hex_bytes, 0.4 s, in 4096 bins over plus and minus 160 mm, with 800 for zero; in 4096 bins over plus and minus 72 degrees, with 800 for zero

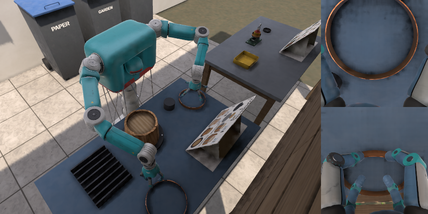R -29 999 372, 10 98 -16, 98 -12 -12, 50, tips 0 -32 123, 32 0 123, 0 31 123, -32 0 123. L 242 997 978, 2 100 5, 90 -4 43, 126, tips 0 105 99, 104 0 100, 0 -104 100, -104 0 100. Base. Camera 1067, 1 76 65, 100 -1 0

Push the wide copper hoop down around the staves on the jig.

7EE7FA8B380080080099D800800800800800800800800800800800800800800800800800800000800800800800800800800800800800800800800800800
